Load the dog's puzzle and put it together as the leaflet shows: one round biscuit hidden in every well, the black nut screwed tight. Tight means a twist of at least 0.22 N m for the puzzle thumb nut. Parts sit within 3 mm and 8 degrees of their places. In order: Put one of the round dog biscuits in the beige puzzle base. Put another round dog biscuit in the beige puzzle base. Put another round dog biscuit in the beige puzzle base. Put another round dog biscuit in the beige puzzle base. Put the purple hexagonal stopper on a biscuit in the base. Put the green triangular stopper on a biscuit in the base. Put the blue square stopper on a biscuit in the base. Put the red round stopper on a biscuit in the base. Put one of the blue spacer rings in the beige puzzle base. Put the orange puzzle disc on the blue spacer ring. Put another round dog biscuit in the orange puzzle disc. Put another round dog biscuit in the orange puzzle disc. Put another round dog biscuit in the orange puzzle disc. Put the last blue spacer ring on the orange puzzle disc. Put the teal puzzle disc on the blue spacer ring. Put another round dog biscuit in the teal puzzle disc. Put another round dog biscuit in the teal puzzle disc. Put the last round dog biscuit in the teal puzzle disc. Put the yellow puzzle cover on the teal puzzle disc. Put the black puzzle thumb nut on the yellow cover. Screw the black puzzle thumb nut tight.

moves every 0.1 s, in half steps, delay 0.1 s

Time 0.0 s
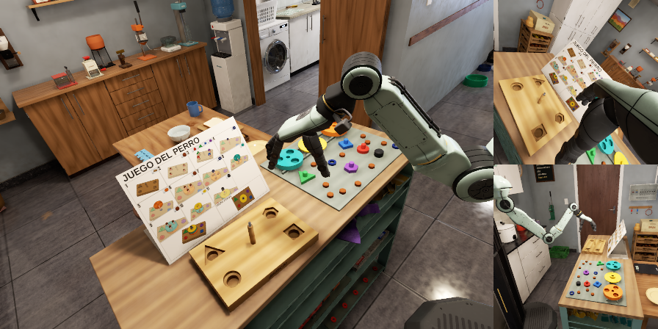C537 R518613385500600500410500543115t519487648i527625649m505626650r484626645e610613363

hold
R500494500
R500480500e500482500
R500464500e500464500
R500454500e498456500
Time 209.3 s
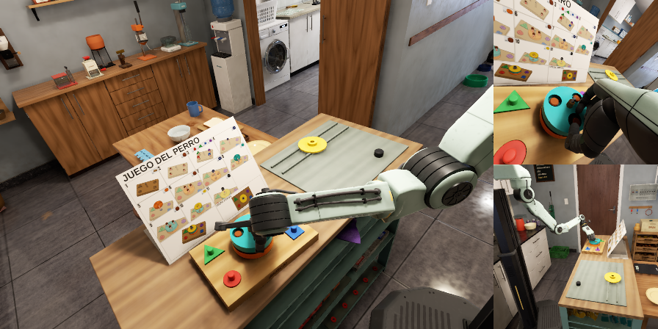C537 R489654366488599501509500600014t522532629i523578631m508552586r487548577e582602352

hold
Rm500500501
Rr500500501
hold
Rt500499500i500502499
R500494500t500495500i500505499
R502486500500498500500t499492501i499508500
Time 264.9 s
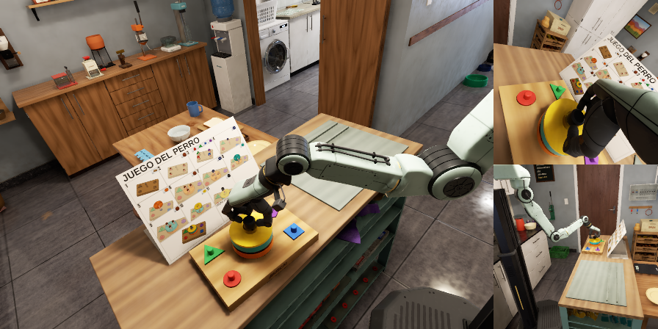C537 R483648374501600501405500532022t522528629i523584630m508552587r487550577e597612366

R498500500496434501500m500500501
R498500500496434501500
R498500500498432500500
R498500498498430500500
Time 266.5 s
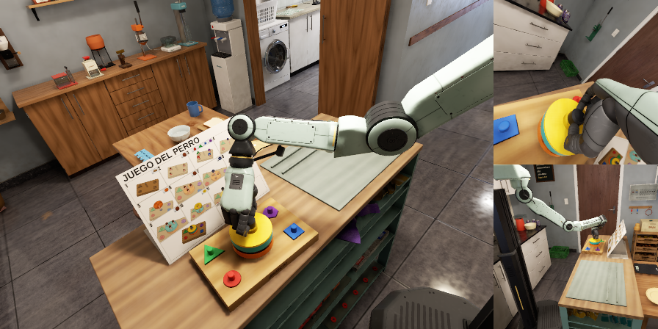C537 R482649374500600500470500404015t522532628i523580630m508552587r487549577e570590383

R502498502500562502500m500500496r500500497
R502498502500570502500m500500496r500500497
R502500502500574500500t501503499i500495498m500500496r500501497
R502500500500574500500t501504499m500500496r500501497
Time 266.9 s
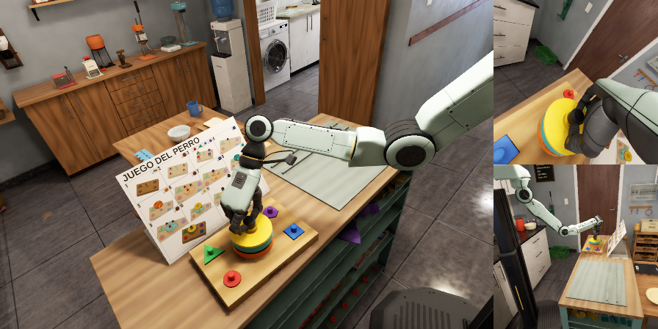C537 R482649374500600500434500425014t522532628i524580630m508551582r487548573e581601379

R502500500500572502500t501505499i501494498r500501497
R502500500500568502500t501506498i501493498m500501498r500501497
R502498500500568500500m500501498
R502498500502566500500t501507498i501492497m500501498r500501498
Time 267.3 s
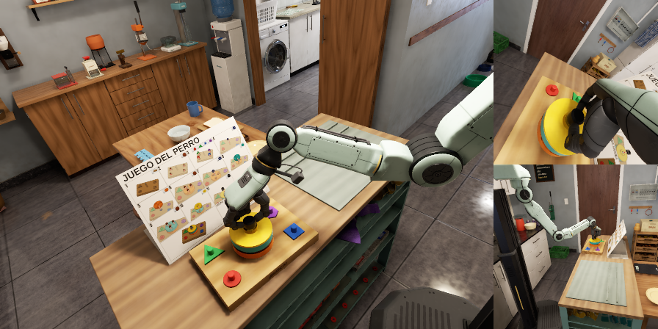C537 R483649374500600500407500465014t522533629i523579630m508552578r487550570e593610373

R502500500502564502500m500502498r499502499
R502500498502564502500
R500500498502564500500
R500500498502564500500
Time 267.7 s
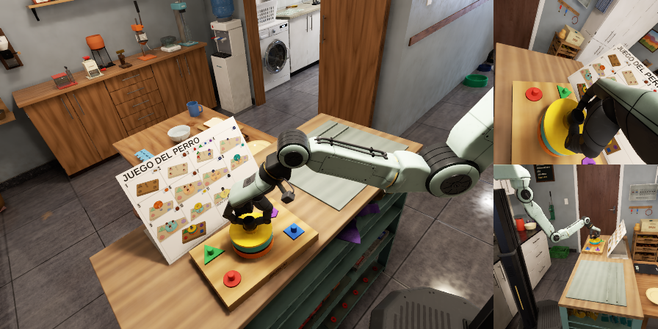C537 R483649374500600499402500520015t522533629i523579630m508554575r486552567e597612367

R500500498502564500500
R500500498500568498500
R500500498500572498500
R500500498502572498500
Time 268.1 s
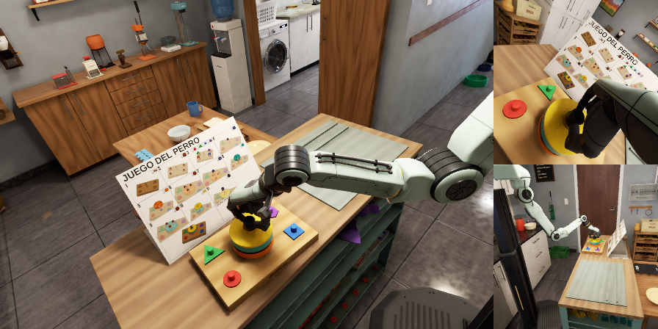C537 R484649374499600499419500559015t522533629i523578630m508554575r486552567e594611362

R500500498502574498500
R498500498502578498500
R498500498502578498500t502506498i501494498
R498498500502566498500t501502499i500498499
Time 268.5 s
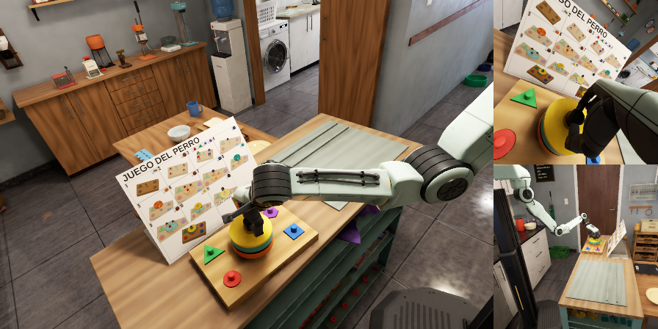C537 R484649374499600499470500596015t521533629i523578630m508554575r486552567e583603357

R498498500499548496500t501500500i500501500
R498500502499512496500t500499500
R499500504500474498500
R501500504500444498500t500499500i500501500
